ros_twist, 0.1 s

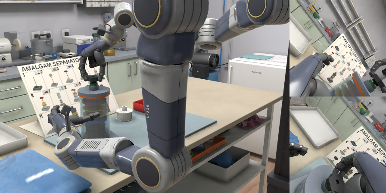R 606 -32 262, 0 0 -100, 93 36 0, 34, tips 16 22 124, 24 71 125, 6 71 125, -10 40 60, -21 40 54. L 569 65 173, 34 -93 10, -94 -34 0, 96, tips 15 28 114, 21 -122 114, 4 -122 115, -13 -123 112, -28 -118 92. Base. Camera -280 663 515, 65 -70 -28, -73 -68 0

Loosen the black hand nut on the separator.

right_twist: {linear: {x: 0.000, y: 0.000, z: 0.000}, angular: {x: 0.01, y: 0.02, z: 1.70}}
right_gripper: {position: 0.020}
right_thumb: {thumb_x: 0.000, thumb_y: 0.000, thumb_z: 0.000}
right_index: {index_x: 0.000, index_y: 0.000, index_z: 0.000}
right_middle: {middle_x: 0.000, middle_y: 0.000, middle_z: 0.000}
right_ring: {ring_x: 0.001, ring_y: 0.006, ring_z: -0.012}
right_little: {little_x: 0.000, little_y: 0.000, little_z: 0.000}
left_twist: {linear: {x: 0.000, y: 0.000, z: 0.000}, angular: {x: 0.00, y: 0.00, z: 0.00}}
left_gripper: {position: 0.096}
left_thumb: {thumb_x: 0.000, thumb_y: 0.000, thumb_z: 0.000}
left_index: {index_x: 0.000, index_y: 0.000, index_z: 0.000}
left_middle: {middle_x: 0.000, middle_y: 0.000, middle_z: 0.000}
left_ring: {ring_x: 0.000, ring_y: 0.000, ring_z: 0.000}
left_little: {little_x: 0.000, little_y: 0.000, little_z: 0.000}
cmd_vel: {linear: {x: 0.000, y: 0.000}, angular: {z: 0.00}}
